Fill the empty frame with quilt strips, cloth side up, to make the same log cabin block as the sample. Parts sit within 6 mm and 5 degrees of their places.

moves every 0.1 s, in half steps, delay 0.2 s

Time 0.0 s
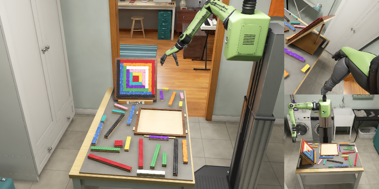C528 R555684726500600500401500511096t515488623i521606624m504606625r487607622e623578729

hold
Rm500498500
Ri498500500m500481499r500489501
Ri496500500m500456485r500458494
Ri495500500m502445462r502437467
Rm502458456r503449447
Ri498500500m502482469r502477457
Rr501496479
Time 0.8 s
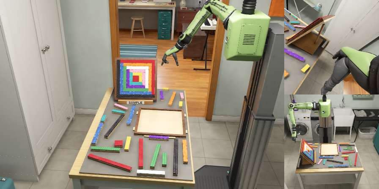C528 R555684726500600500401500511076t515488623i517605624m505553600r488551603e623578729

Rm500499494r500499493
Rm500500495r500500495
R513508491497508502500
R532520476492520503500
R556534461486534504500
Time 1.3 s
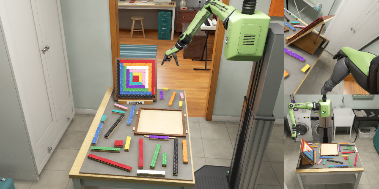C528 R555685725500600500401500512072t515488623i516605624m506544575r490540567e623578729

R578544448483546507500
R591546442480554506500
R596544439479558502500
R593540438482560498500
R590536440482560495500
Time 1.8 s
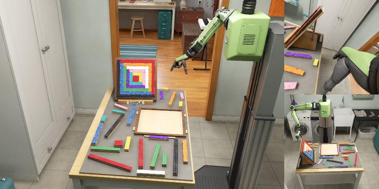C528 R573695712492599486413500550072t515488623i516605624m506544574r490540567e644594729

R575528450484550494500
R555518466489534495500
R531510482495518496500
hold
hold
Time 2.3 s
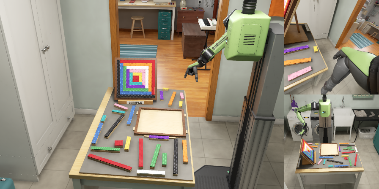C528 R592703699487597477443511582072t515488623i516605624m506544574r490540566e670615717

R500500500500500500500
hold
hold
B500500502
B499500506
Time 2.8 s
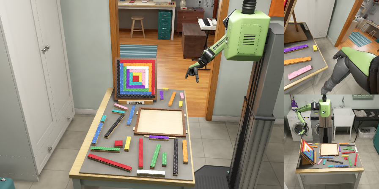C528 R593703699487597477444512582072t515488623i516605624m506544574r490540566e671616716

R500500500 B498500512
B497500518
B497500525
B496500530
B495500536
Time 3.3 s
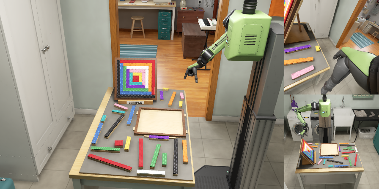C528 R591703697488597477442512580072t515488623i516605624m506544574r490540566e668616717

B494500541
B494500546
B493500550
R499500498 B492500555
B492499560
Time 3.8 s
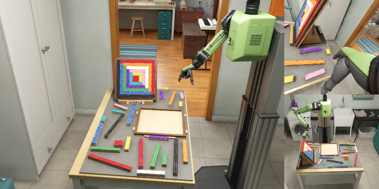C528 R579703686492597475429512570072t515488623i516605624m506544574r490540566e654616718

B492499565
B491499568
B490499570
B489499573
B489499577
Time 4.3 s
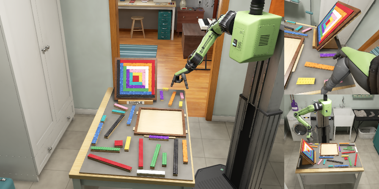C528 R565703666498597474415512551072t515488623i516605624m506544574r490540566e631616716

B489499579
B489499580
R499500498 B489499582
B489499583
B488499584
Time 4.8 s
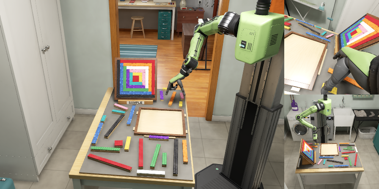C528 R556703639506597475403512523072t515488623i516605624m506544574r490540566e604616707

B488499584
B488499584
B489499583
B489499582
B489499580
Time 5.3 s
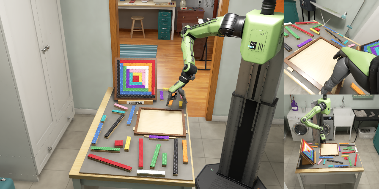C528 R555703608514597478401512491072t515488623i516605624m506544574r490540566e579616687

B489499579
B490499576
B490499573
B490499570
B491499567
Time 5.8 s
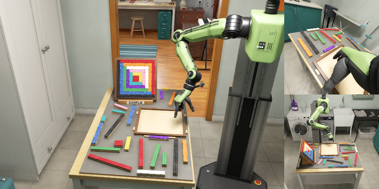C528 R562703582519597482407512464072t515488623i516605624m506544574r490540566e563616662

B491499563
B492499559
B493499554
B493499550
B494499545
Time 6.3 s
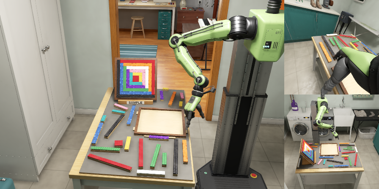C528 R576703559523597488421512440072t515488623i516605624m506544574r490540566e555616639

B495499539
B495499534
R500500500 B496499529
B497499523
B498499517
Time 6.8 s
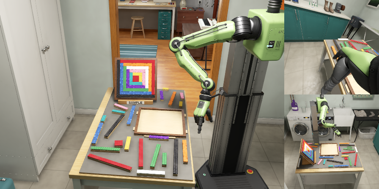C528 R587703548525597492431512429072t515488623i516605624m506544574r490540566e553616623

R498500501 B499499511
B499499506
hold
hold
B500500500
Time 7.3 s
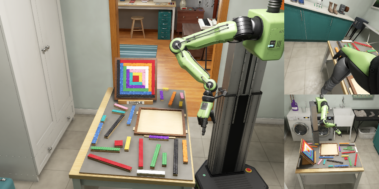C528 R590703546525597493434512426072t515488623i516605624m506544574r490540566e553616617

R500506500e500506500
R500520500e500520500
R500532500e500534500
R502534499e498536497
R502526499e498526497
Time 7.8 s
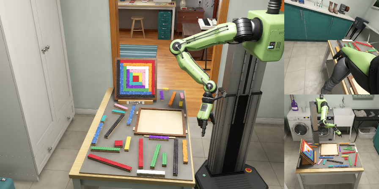C528 R590705546525597493434512425072t515488623i516605624m506544574r490540566e553618617

hold
hold
hold
hold
hold
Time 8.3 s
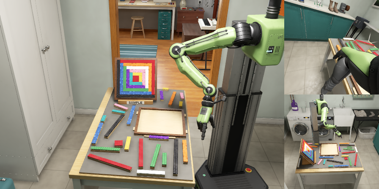C528 R590711546525597493434512425072t515488623i516605624m506544574r490540566e553623617

R481502489498510504500t500505501i500495501
R459506474496522508500t500512501i500489501
R440508460492534510500t500512501i500488501
R424508450491544511500t500513500i500487500
R416508445488550510500t500512500i500487500
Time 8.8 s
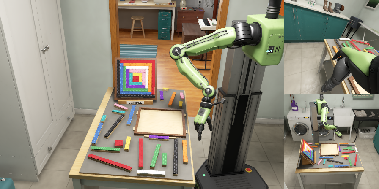C528 R584711542521597488426508433059t515496624i516597625m506544574r490540566e554625617

R416508445487552509500t500513500i500487500
R416506445488554508500t500513500i500487500
R414506446488554508500t500511500i500488500
R415506448487554506500t500510500i500490500
R420506452488552503500t500508500i500496500
